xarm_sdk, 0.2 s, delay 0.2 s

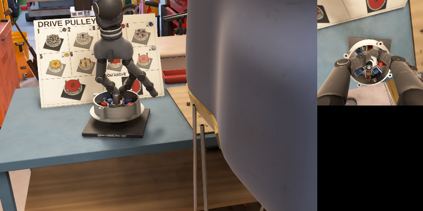R 622 216 100, 16 -7 -98, -39 -92 1, 45, tips 0 -9 176, 15 7 176, -15 109 169. Camera -428 410 534, 87 -26 -42, -30 -95 -2
arm.set_servo_cartesian([621.9, 216.0, 99.7, 179.6, -10.0, -23.1])
arm.set_gripper_position(250)
arm.move_thumb(0.0, -9.0, 175.8)
arm.move_index(15.2, 7.4, 176.0)
arm.move_middle(-15.2, 109.1, 168.5)

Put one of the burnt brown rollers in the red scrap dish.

arm.set_servo_cartesian([619.5, 204.8, 139.0, 179.7, -9.9, -24.7])
arm.set_gripper_position(169)
arm.move_thumb(0.0, -4.5, 173.8)
arm.move_index(15.2, 2.1, 173.7)
arm.move_middle(-15.2, 109.1, 168.6)
